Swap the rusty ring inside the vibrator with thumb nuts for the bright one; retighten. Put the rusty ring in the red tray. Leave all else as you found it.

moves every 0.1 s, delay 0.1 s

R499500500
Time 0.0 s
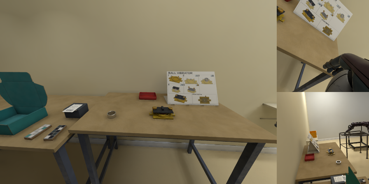C520 R606548295500600500538500593081t513490603i518589604m503590605r489590602l476588586e595510206 E522520

R499499500
R499495500e500496500
R499491500e500492500
R499486500e501487500
R499483500e501483500
R499479501e501479500
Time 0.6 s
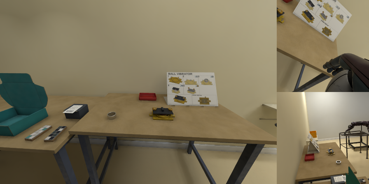C520 R606547295500600500538500593081t513490603i518589604m503590605r489590602l476588586e595509206 E522520

R499475501e500477500
R499471500e500477500
R499473500e500477500
R498474500e500477500
R499477500e500477500
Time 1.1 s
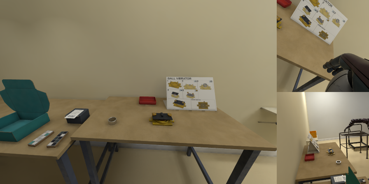C520 R606546295500600500538500593081t513490603i518589604m503590605r489590602l476588586e595508206 E522520

R499477500e500478500
R499479500e501479500
R498477500e501478500
R498476500e501477500
R499475500e500477500
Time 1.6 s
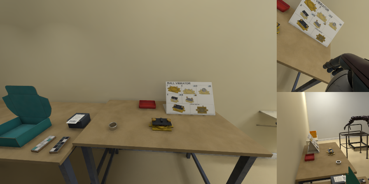C520 R606546295500600500538500593081t513490603i518589604m503590605r489590602l476588586e595509206 E522520

R499477500e500478500
R499478500e500479500
R499479501e501479500
R499479501e501479500
R499479500e501479500
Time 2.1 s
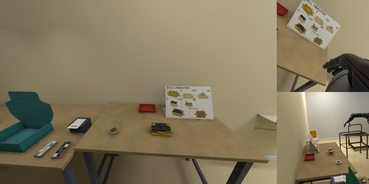C520 R606546295500600500538500593081t513490603i518589604m503590605r489590602l476588586e595508206 E522520

R499477500e500479499
R499479500e501479499
R498478500e501478500
R498477500e501478500
R499476500e500478500
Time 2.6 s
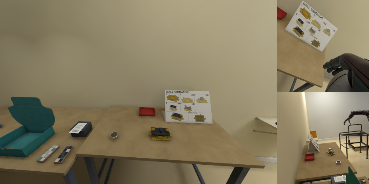C520 R606546295500600500538500593081t513490603i518589604m503590605r489590602l476588586e595508206 E522520

R499477500e500478500
R499478500e501479500
R498478501e501479500
R499478501e501479500
R499478500e501479500
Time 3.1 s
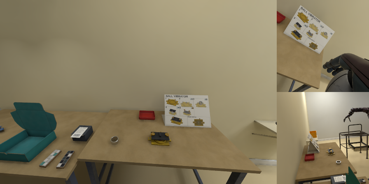C520 R606546295500600500538500593081t513490603i518589604m503590605r489590602l476588586e595508206 E522520

R499478500e501479499
R498477500e500478499
R498478500e500478500
R498480500e501479499
R499484500e502480499
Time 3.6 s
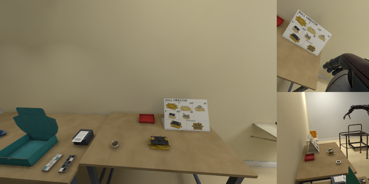C520 R606546295500600500538500593081t513490603i518589604m503590605r489590602l476588586e595508206 E522520

R499489500e502486499
R499494501e501493500
hold
hold
hold
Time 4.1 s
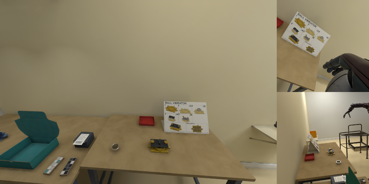C520 R606548295500600500538500593081t513490603i518589604m503590605r489590602l476588586e595510206 E522520

hold
B502501502
B508503507
B518508515
B529512524
R499501507 B538517532
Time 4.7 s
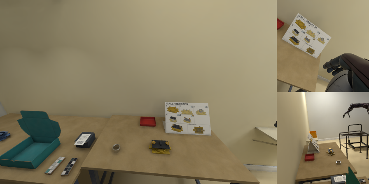C519 R606547295500600501538500593081t513490603i518589604m503590605r489590602l476588586e595510212 E522520

B546521539
B552524545
B558527550
B561528552
B563529554
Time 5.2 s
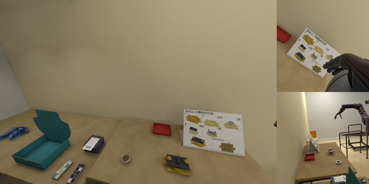C519 R606548295500600500538500593081t513490603i518589604m503590605r489590602l476588586e594510207 E522520

B564530555
B562530554
B559528551
B553524546
B548521541
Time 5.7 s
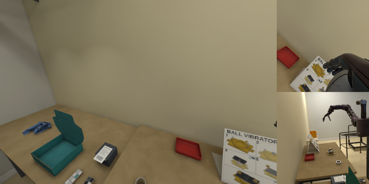C520 R606548295500600499538501593081t513490603i518589604m503590605r489590602l476588586e594510205 E522520

B539518534
B530514526
B521509517
B511504509
hold
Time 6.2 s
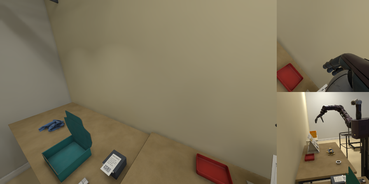C520 R606548294500600500538501593081t513490603i518589604m503590605r489590602l476588586e595510205 E522520

hold
hold
hold
hold
hold
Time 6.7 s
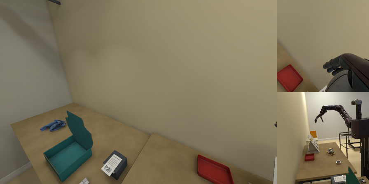C520 R606548295500600500538500593081t513490603i518589604m503590605r489590602l476588586e595510206 E522520

hold
hold
hold
hold
hold
E489506
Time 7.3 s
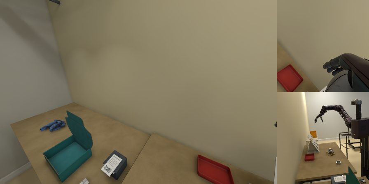C520 R606548295500600500538500593081t513490603i518589604m503590605r489590602l476588586e595510206 E522520

E464518
E430536
E397553
E372567
E359573
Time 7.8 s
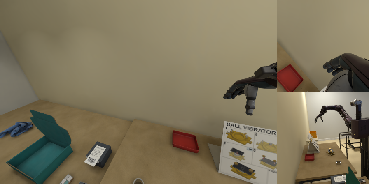C530 R575543328500600500503500600081t513490603i518589604m503590605r489590602l476588586e596505241 E501530

E361572
E379563
E410547
E447527
hold
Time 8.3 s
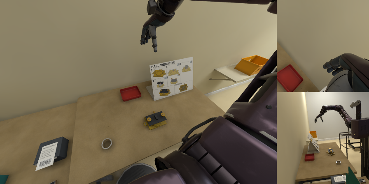C547 R509536355500600500449500586081t513490603i518589604m503590605r489590602l476588586e573499293 E469547

hold
hold
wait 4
Rr500497501
Ri501500500m501500500r500480500l501490505
Ri502500500r501451484l504464503
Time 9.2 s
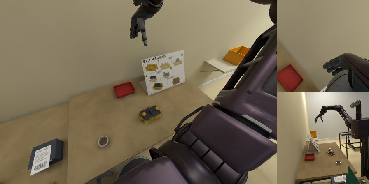C549 R502536356500600500444500583081t513490603i518589604m503590605r489588603l476588586e569498297 E466549

Rm502500500r502449462l506447484
Rr502466457l505457462
Rr501490469l502481462
Rl501497480
Rl500501493
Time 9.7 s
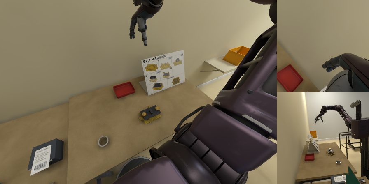C549 R502536356500600500444500583081t513489603i520589604m505590605r491533558l482532553e569498297 E466549

Rr500500498
R502501500500501500500
R507503502500502500500
R514506505501503500500e509504497
R522508508502504499500e512505494
R529511510502505499500e515506492
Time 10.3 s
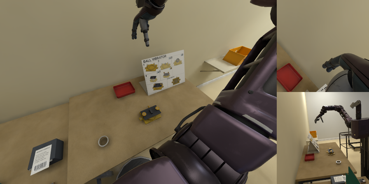C549 R506538357500600500447500585081t513489603i520589604m505590605r491533556l482533551e572499296 E466549

R535515511502505498500e518508491
R541519511503505498500e521511490
R546524511503506497500e523514489
R548529509502505498500e524517488
R548536506501504498500e524519489
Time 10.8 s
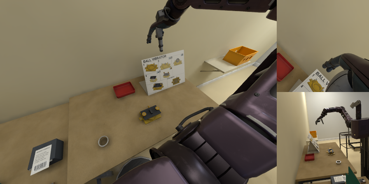C549 R523546362502600504454497589081t513489603i520589604m505590605r491533556l482533551e580504292 E466549

R546542502500503497500
R541547498
R535551494499500498500
R529554491498498498500e520529493
R521556488498496498500e519532495
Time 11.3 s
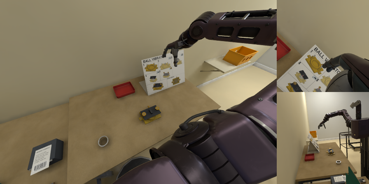C549 R546567363505600504457498590081t513489603i520589604m505590605r491533556l482533551e592515286 E466549

R513558485498493499500e517534497
R505557482498491500500e514531497
R497555480497489500500e510531501
R490552478497488500500e508530502
R485547477498488500500e506528503
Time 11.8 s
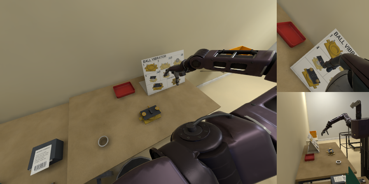C549 R551598355505600501444502583081t513489603i520589604m505590605r491533556l482533551e600533285 E466549

R481542477499487501500e504525504
R479536477499487502500e502522505
R479531478499488502500e500518506
R480526480499489502500e500517505
R482520483499490502500e499515505
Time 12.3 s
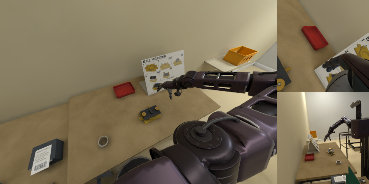C549 R543616345503600500429502570081t513489603i520589604m505590605r491533556l482533551e601543286 E466549

R485515485500492501500e499511504
R487511488500494501500e499506504
R491507491500496501500e499506502
R495504495e500504500
R497501498500499500500e500502500
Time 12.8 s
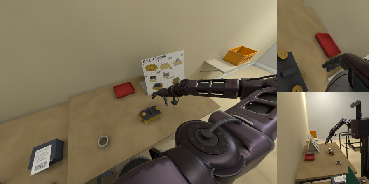C549 R536623338500600500420500560081t513489603i520589604m505590605r491533556l482533551e601548288 E466549

Re500498501
R499500500
hold
R499501499t500503501i500496501m500496500
R498509498t500512501i500485501m500488500
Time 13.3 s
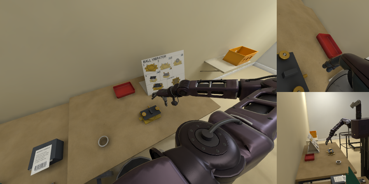C549 R536624338500600500420500560081t513489603i520589604m505590605r491533556l482533551e601548288 E466549

R497521496m500488500
R496532495t500513500i500489500m500488500
R497537496t500511500i500491500m500488500
R498534497t500506500i500495500m500495500
R498528498t500506500i500496500m500495500
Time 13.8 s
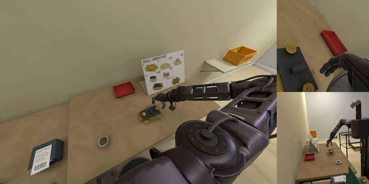C549 R536637336500600500420500560052t513507605i520570606m505571605r491533556l482533551e598552295 E466549

R499517498t500511499i500496499m500495499r500501499l500500499
Rt500502500i500499500m500498500r500501500
Rt501513498i500493499m500493498r500500499
Rt500497500i500501500m500501500r500500501
Rm500501500
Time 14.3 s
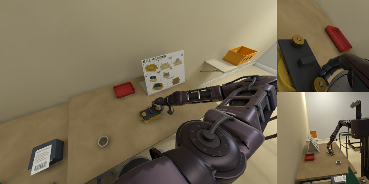C549 R536643336500600500420500560035t513517604i520564605m505565604r491534555l482533550e597554297 E466549

Rm500503501
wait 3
Rr500500499
R498500500
hold
hold
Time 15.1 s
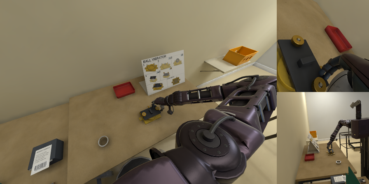C549 R535643336500600500420500560044t513511604i520567605m505568605r491534555l482533550e596554297 E466549

R498500499
hold
hold
R503500485
R507500472
R509499471
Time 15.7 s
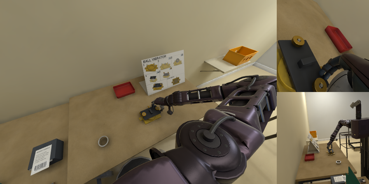C549 R536643332500600500420500560044t513511604i520567605m505568605r491534555l482533550e598553294 E466549

R509500479
R510501488m500491499
R513501496m499490499
R514500506m499493499
R514500515
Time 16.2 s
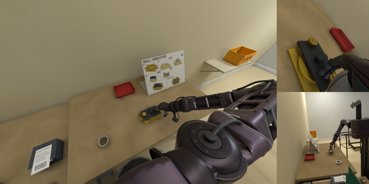C549 R541642326500600500420500559043t513511604i520567605m506566605r491534555l482533550e601551289 E466549

R512501522m498499500
R508502526m498503501
R501502524m498505502
R494502519i500507501m500504501
R487501511i500509501
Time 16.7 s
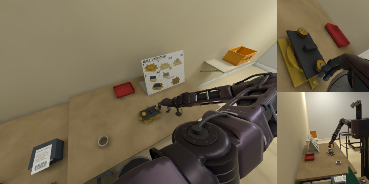C549 R545642335500600500420500560039t513511604i519561604m504565605r491534555l482533550e597548295 E466549

R484500503i501510501m501502500
R483500493i502509500
R483500485i502506500
R485500477
R490499475i502496500
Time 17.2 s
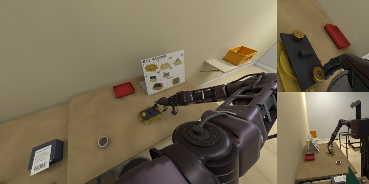C549 R539642333500600500420500560048t513511604i520575605m505569605r491534555l482533550e598551294 E466549

R497500476i501496500
R504500481i500495500m501490499
R510501488i499496500m500488498
R513501496m499487498
R514501506m499492499
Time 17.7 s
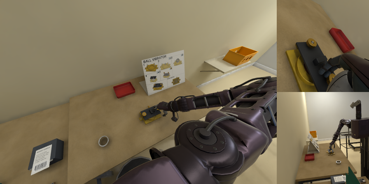C549 R540642325500600500420500560044t513511604i520568605m506567605r491534555l482533550e600550291 E466549

R514500515
R512501522
R508502526m499503501
R501503524m499505501
R494502519i499507501m500505501
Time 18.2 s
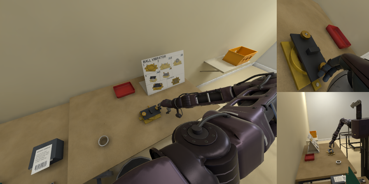C549 R546642333500600500420500560038t513511604i520561604m505562604r491534555l482533550e598547295 E466549

R488501511i500510501m500504501
R485501504i501511501m500503501
R482500493i501510500
R483500484i501505500
R486499478i502501500
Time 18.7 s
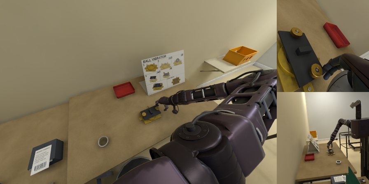C549 R540642335500600500420500560047t513511604i519574605m505567605r491534555l482533550e597550296 E466549

R491500476i502497500
R497500477i501495500
R504500481i499495500m502490498
R510500488i499496500m501488498
R513500495m499487498
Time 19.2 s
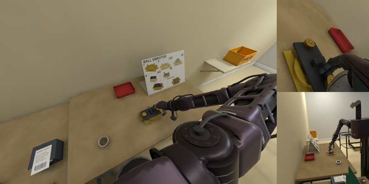C549 R538642326500600500420500560047t513511604i520569605m507572605r491534555l482533550e599549293 E466549

R514500506
R514501515
R514502523
R510503526m498503501
R502503524m498505502
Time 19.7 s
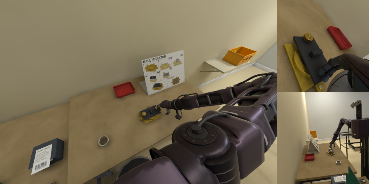C548 R545641331499600500419499559038t513511604i520563605m506561603r491534555l482533550e598547295 E466549

R493502519i499507500m499505501
R487501511i500509501m500504501
R483500504i501510501
R476500498i501509500m501502500
R471500495i501505500
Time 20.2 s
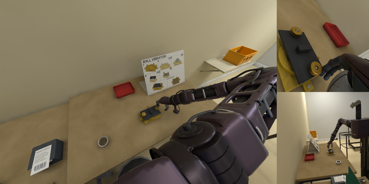C549 R542642337500600500420500560044t513511604i519569606m505567605r491534555l482533550e595548298 E466549

R478499496i501501500
Ri500497500
Ri500495500
hold
R499500499
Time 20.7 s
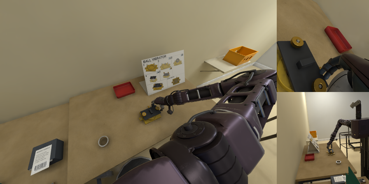C549 R535642336500600500420500560045t513511604i520569605m505568605r491534555l482533550e595551300 E466549

hold
hold
R503500485
R508500472
R509499472
R509500480m500496500
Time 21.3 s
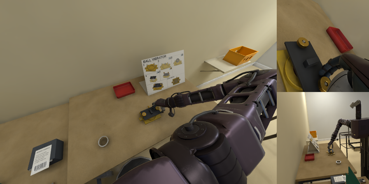C549 R537642329500600500420500560047t513511604i520568605m506574605r491534555l482533550e597548296 E466549

R511501489m499492500
R513501496m499491499
R514500507m499494499
R514500515
R513501523
